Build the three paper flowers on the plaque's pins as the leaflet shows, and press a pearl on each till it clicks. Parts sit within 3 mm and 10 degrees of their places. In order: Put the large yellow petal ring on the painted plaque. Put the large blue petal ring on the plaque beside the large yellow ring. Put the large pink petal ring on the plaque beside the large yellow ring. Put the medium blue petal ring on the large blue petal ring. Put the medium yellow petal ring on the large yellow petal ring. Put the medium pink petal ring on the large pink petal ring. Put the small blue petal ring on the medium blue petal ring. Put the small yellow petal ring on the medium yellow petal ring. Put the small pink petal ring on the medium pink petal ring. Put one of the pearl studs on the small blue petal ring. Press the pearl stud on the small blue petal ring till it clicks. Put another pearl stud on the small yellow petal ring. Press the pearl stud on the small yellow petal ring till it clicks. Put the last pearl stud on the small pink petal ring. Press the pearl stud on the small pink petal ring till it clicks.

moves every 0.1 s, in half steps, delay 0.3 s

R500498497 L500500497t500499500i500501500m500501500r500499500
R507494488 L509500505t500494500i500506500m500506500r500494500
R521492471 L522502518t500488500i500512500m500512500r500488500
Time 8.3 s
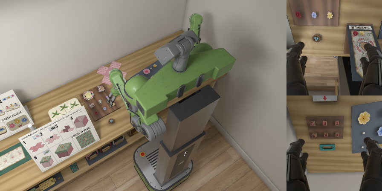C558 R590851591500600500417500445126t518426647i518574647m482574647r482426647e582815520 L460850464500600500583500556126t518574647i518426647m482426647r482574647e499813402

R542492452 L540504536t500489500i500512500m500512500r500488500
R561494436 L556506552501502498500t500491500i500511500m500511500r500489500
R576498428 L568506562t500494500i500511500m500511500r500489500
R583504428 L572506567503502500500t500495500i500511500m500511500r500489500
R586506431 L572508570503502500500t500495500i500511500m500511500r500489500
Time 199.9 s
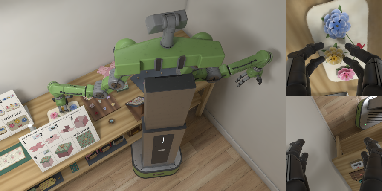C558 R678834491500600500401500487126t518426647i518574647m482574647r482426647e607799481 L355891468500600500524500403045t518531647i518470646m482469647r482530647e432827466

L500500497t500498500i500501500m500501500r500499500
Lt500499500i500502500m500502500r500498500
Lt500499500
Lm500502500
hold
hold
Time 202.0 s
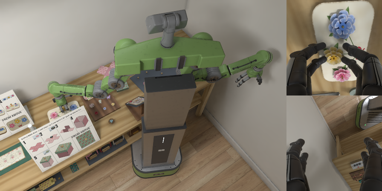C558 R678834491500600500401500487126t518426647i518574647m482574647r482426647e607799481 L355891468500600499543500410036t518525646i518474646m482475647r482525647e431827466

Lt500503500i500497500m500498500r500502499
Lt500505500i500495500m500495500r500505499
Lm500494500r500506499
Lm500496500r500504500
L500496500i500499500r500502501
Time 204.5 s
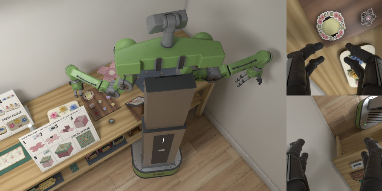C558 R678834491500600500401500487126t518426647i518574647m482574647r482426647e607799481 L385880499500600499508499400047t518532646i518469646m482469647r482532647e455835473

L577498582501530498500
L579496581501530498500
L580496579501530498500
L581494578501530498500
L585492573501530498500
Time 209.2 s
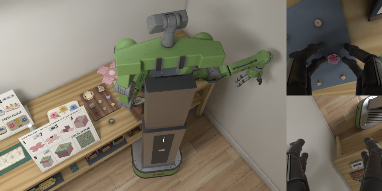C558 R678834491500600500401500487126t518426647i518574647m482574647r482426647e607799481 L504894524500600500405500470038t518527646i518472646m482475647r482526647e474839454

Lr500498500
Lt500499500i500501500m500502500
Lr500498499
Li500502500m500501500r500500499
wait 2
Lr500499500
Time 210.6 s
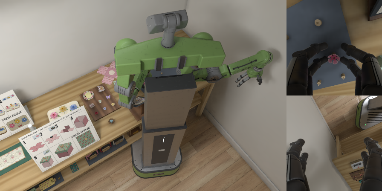C558 R678834491500600500401500487126t518426647i518574647m482574647r482426647e607799481 L504893524500600500405500470027t518521646i518478646m482478646r482522646e474839454

L498482499
L498488499
hold
hold
Lm500502500r500498500
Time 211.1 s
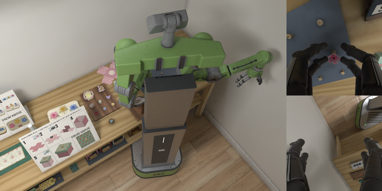C558 R678834491500600500401500487126t518426647i518574647m482574647r482426647e607799481 L504889524500600500405500470027t518521646i518478646m482478646r482522646e474839454

L497496500
L486482507500498500500
L472468518500494500500r500498500
L448462538500492500500
L427464554500490500500
L412472562499488502500t500501500
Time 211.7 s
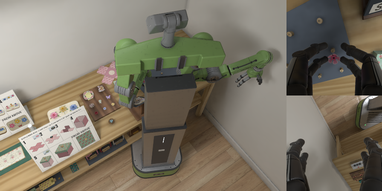C558 R678834491500600500401500487126t518426647i518574647m482574647r482426647e607799481 L501886526500600500405500468027t518521646i518478646m482478647r482522647e475839455

L406478560499488502500
L402482556500488503500
L397486549500488503500m500502500
L392490540502488501500
L388494529502488501500
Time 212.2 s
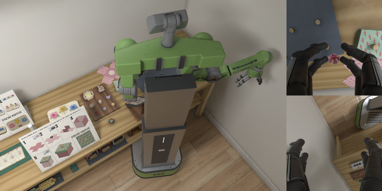C558 R678834491500600500401500487126t518426647i518574647m482574647r482426647e607799481 L479878541501600499409501458028t518522646i518478646m482478647r482522647e478837467

L386496515500488503500
L387496502500488503500
L387498487500488503500
L388500472500488503500r500498499
L391500459500488503500
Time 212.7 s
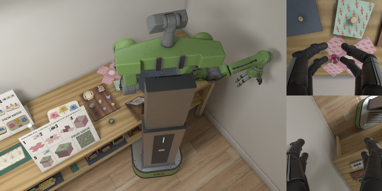C558 R678834491500600500401500487126t518426647i518574647m482574647r482426647e607799481 L451877548501600500414501449028t518522646i518478646m482478647r482522647e473836478

L396500450500488503500
L401502441499488502500
L404502434499488502500
L408502429500488503500
L411502429500488503500m500502499
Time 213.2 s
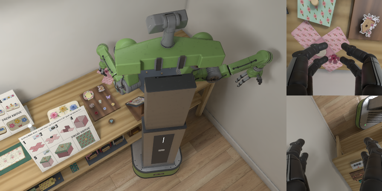C558 R678834491500600500401500487126t518426647i518574647m482574647r482426647e607799481 L423877538501600500420501440028t518522646i518478646m482478647r482522647e467835478

L413502426499488502500
L414500421499486502500
L417502418499488502500
L419502420499488502500
L420502418499488502500
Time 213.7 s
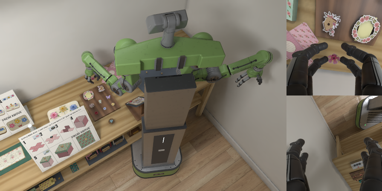C558 R678834491500600500401500487126t518426647i518574647m482574647r482426647e607799481 L400877519501600500428501431028t518522646i518478646m482478647r482522647e460834476

L421500417499488502500
L422502415499488502500
L422502415499488502500
L424502416499488502500
L424502416499488502500
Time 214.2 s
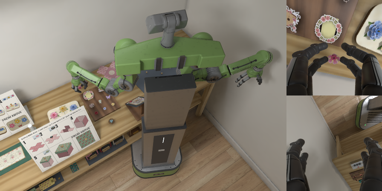C558 R678834491500600500401500487126t518426647i518574647m482574647r482426647e607799481 L378878497501600501436501424028t518522646i518478646m482478647r482522647e449831473

L425502415499488502500
L425502415499488502500
L426504413499488502500
L428506414499488502500
L428510417499488502500
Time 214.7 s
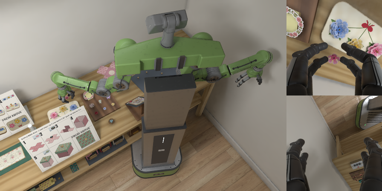C558 R678834491500600500401500487126t518426647i518574647m482574647r482426647e607799481 L358879475501600500444501417028t518522646i518478646m482478647r482522647e434825468

L431512420500488503500
L447516438500490503500
L465518458497492503500
L483512480
hold
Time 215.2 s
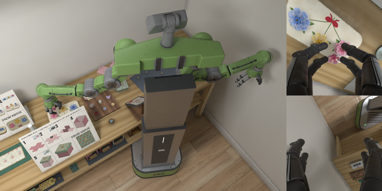C558 R677834491500600500401500486126t518426647i518574647m482574647r482426647e607799481 L340882454501600501453501412028t518522646i518478646m482478647r482522647e416813460

hold
hold
L502500501502500501500
hold
L504502498
